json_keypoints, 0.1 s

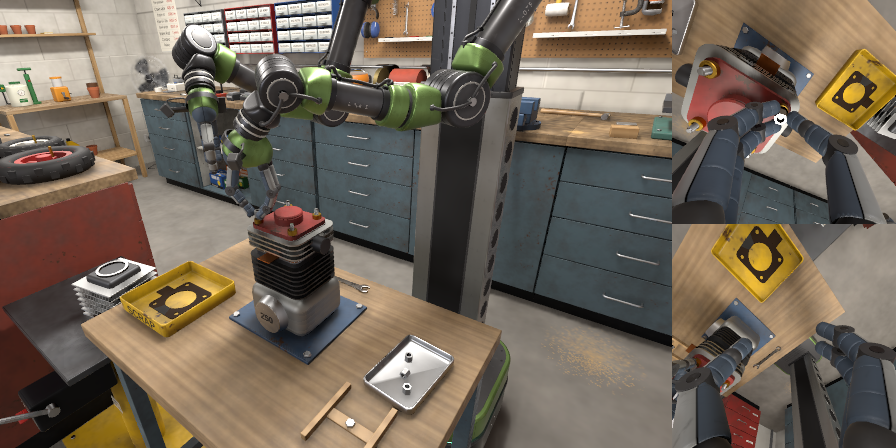R 535 -335 310, 0 0 -100, -59 -81 0, 70, tips 0 -45 145, 12 43 147, -12 43 146. L 588 -146 257, 1 1 -100, 46 -89 -1, 5, tips 0 11 146, 12 -13 147, -12 -10 147. Base. Camera 1027 395 549, -70 -56 -44, -61 79 -4
{"right": {"points": [534.6, -334.9, 429.6, 561.6, -298.5, 309.7, 508.1, -371.2, 309.5], "thumb": [0.0, -44.7, 145.3], "index": [11.5, 42.8, 146.8], "middle": [-11.5, 42.6, 146.5]}, "left": {"points": [586.7, -148.2, 377.3, 593.7, -157.5, 257.2, 582.2, -135.4, 257.4], "thumb": [0.0, 10.9, 145.9], "index": [11.5, -12.7, 147.0], "middle": [-11.5, -9.5, 146.7]}, "base": [0.0, 0.0, 0.000]}

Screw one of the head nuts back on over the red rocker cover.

{"right": {"points": [534.7, -334.8, 429.6, 561.7, -298.3, 309.7, 508.1, -371.1, 309.6], "thumb": [0.0, -44.8, 145.3], "index": [11.5, 43.1, 146.9], "middle": [-11.5, 42.9, 146.5]}, "left": {"points": [580.2, -146.7, 377.6, 584.5, -158.3, 257.7, 587.9, -136.0, 257.8], "thumb": [0.0, 10.7, 144.9], "index": [11.5, -11.8, 146.5], "middle": [-11.5, -6.4, 146.2]}, "base": [0.1, -0.2, 0.000]}
